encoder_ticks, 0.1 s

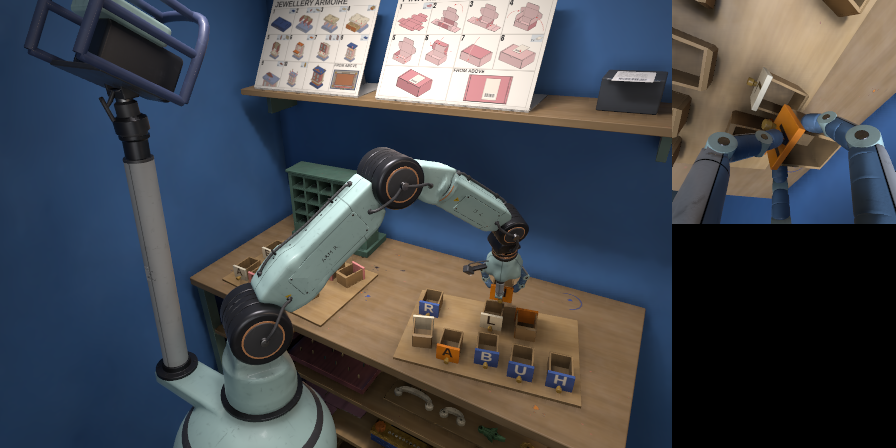R joints 33 42 80 22 41 -56, 572 -309 130, 31 4 -95, 94 15 31, 35, tips 0 -10 142, 30 11 145, -32 13 145. Torso joints 307. Base. Camera -458 -532 871, 71 52 -47, 56 -82 -6
2418,2527,2957,2302,2514,1409,35,0,-10,142,30,11,145,-32,13,145,307,0,0,2048

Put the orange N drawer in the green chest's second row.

2357,2468,3051,2290,2461,1475,20,0,-7,140,9,6,138,-11,7,138,307,0,0,2048
